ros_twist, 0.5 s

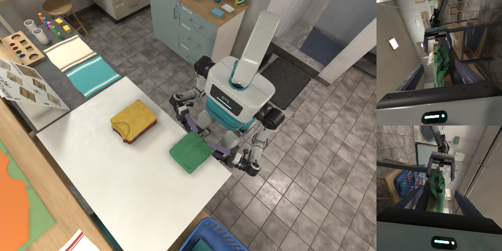R 343 -16 4, 31 95 0, 0 0 100, 104. L 343 98 5, 31 -95 0, 0 0 -100, 104. Base. Camera 714 207 980, -35 -26 -90, -70 71 7

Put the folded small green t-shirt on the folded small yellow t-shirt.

right_twist: {linear: {x: 0.000, y: 0.000, z: 0.000}, angular: {x: 0.00, y: 0.00, z: 0.00}}
right_gripper: {position: 0.093}
left_twist: {linear: {x: 0.000, y: 0.000, z: 0.000}, angular: {x: 0.00, y: 0.00, z: 0.00}}
left_gripper: {position: 0.094}
cmd_vel: {linear: {x: 0.000, y: 0.000}, angular: {z: 0.000}}
